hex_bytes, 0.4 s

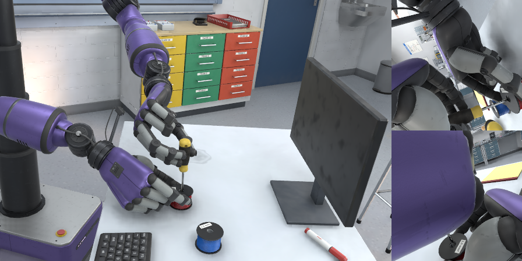R 11 681 965, 81 53 24, 34 -10 -93, 33, tips 26 41 217, 26 123 219, 11 79 109, -18 75 98, -39 73 89. L 8 546 966, 71 35 -61, 65 1 76, 25, tips 26 -53 217, 42 -105 220, 11 -104 219, -18 -75 98, -39 -74 89. Camera 722, 4 44 90, 100 -8 0

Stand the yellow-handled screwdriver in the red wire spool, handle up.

800800800800800800E438008008008008008008008008008008008008008008008707FD86E81285F7EBF05800800800800800800800800800800800800800800800
